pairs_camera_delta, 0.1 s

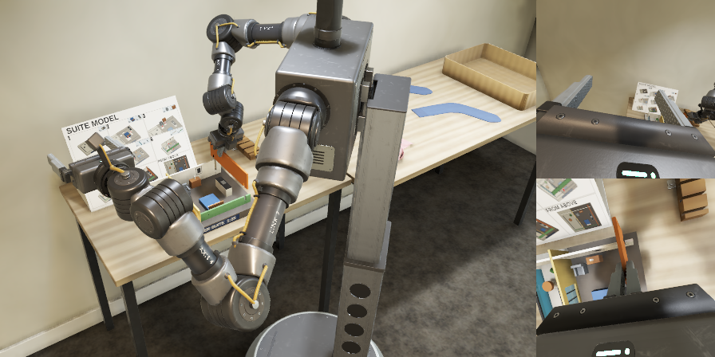R -162 -91 1897, -23 53 82, 83 -33 45, 5. L -377 -55 1099, -65 -40 65, 76 -33 56, 110. Base. Camera 2022, 1 -80 -60

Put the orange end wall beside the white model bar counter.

R: position x=+1 y=+3 z=+2 rotation rx=+0.3 ry=+0.2 rz=+0.5 grip=-5 | L: position x=+0 y=+0 z=+0 | base forward=+0 left=+0 turn_left=+0.0
